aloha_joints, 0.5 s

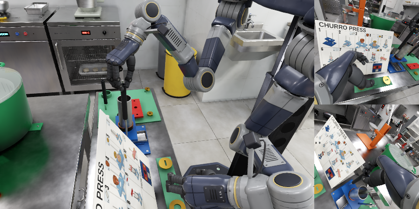R joints -42 53 31 95 -8 -103 -21, 526 19 314, 1 13 -99, 85 52 8, 8, tips 15 36 125, 24 59 126, 7 59 125, -10 43 56, -22 42 51. L joints -1 15 62 106 49 -114 -15, 387 287 191, 7 -74 -67, -100 -9 0, 59, tips 15 -9 124, 23 -84 125, 6 -84 125, -10 -41 66, -21 -39 60. Torso joints 616. Base. Camera 532 580 643, -17 -79 -59, -98 18 4
[-0.014, 0.268, 1.074, 1.856, 0.856, -1.992, -0.269, 0.62, 0.015, -0.009, 0.124, 0.023, -0.084, 0.125, 0.006, -0.084, 0.125, -0.010, -0.041, 0.066, -0.021, -0.039, 0.060, -0.738, 0.918, 0.538, 1.654, -0.133, -1.794, -0.360, 0.09, 0.015, 0.036, 0.125, 0.024, 0.059, 0.126, 0.007, 0.059, 0.125, -0.010, 0.043, 0.056, -0.022, 0.042, 0.051, 0.616, 0.000, 0.000, 0.000]

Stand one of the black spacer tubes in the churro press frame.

[-0.013, 0.270, 1.073, 1.857, 0.855, -1.994, -0.267, 0.62, 0.015, -0.008, 0.124, 0.023, -0.084, 0.125, 0.006, -0.084, 0.125, -0.010, -0.041, 0.065, -0.021, -0.039, 0.060, -0.787, 0.751, 0.610, 1.656, -0.072, -1.632, -0.378, 0.00, 0.017, 0.054, 0.118, 0.022, 0.050, 0.122, 0.006, 0.050, 0.121, -0.010, 0.043, 0.056, -0.022, 0.042, 0.051, 0.615, 0.000, 0.000, 0.000]
